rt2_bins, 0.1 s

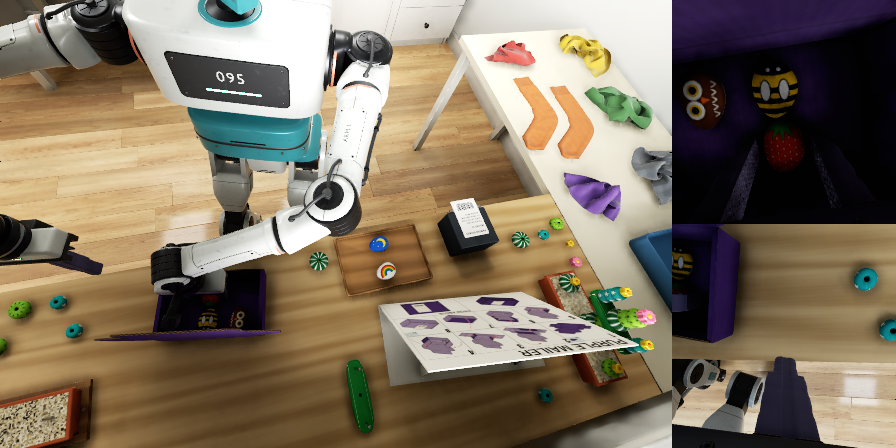R 435 -290 131, -2 17 -98, 9 -98 -17, 0. L 456 -72 17, 0 -1 -100, 10 -100 1, 56. Base. Camera 589 163 819, -41 8 -91, -5 99 11

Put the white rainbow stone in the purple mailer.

0 128 128 128 128 128 128 254 128 128 140 128 128 128 144 128 128 128
